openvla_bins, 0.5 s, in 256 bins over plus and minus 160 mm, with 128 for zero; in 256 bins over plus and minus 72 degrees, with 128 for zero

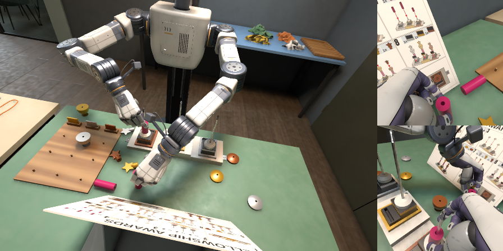R -173 -16 713, 30 55 78, 37 68 -63, 23, tips 16 20 124, 15 73 126, 6 44 74, -10 41 66, -22 40 58. L -169 163 607, -52 47 71, 39 -61 69, 13, tips 15 -26 124, 16 -65 126, 6 -43 74, -10 -40 66, -22 -39 59. Base. Camera 1417, 12 -71 -69

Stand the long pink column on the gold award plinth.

128 128 128 128 128 128 63 128 128 128 128 128 128 128 128 128 128 128 128 128 128 128 131 116 119 128 129 129 0 129 121 126 129 135 126 128 128 124 128 128 123 129 127 124 128 128 128
